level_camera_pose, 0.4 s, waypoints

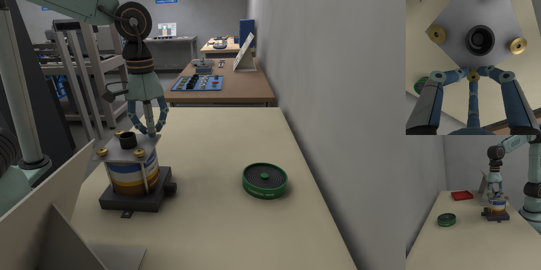R -147 258 528, -1 100 0, -27 0 96, 19, tips 0 -17 146, 15 8 146, -16 9 146. Base. Camera 431, -2 47 88, 100 5 0
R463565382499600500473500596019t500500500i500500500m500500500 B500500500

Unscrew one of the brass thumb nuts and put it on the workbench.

R468555389499600499516501599004t500509496i489495495m511493495
